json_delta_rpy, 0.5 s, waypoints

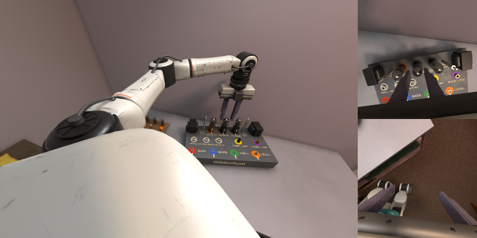R 330 -260 1093, 0 0 -100, 0 -100 0, 128. L 541 371 957, 0 0 -100, 84 -55 0, 39. Base. Head 62 40. Camera 110 75 1335, 36 68 -64, 88 -47 0

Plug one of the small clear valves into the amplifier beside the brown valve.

{"right": {"position": {"x": -0.1, "y": -0.1, "z": -0.1}}, "left": {"position": {"x": -30.3, "y": 28.1, "z": 50.7}, "rotation": {"roll": 0.0, "pitch": -0.2, "yaw": 4.7}, "grip": 0.26}, "base": {"forward": 0.1, "left": 0.0, "turn_left": 0.0}}
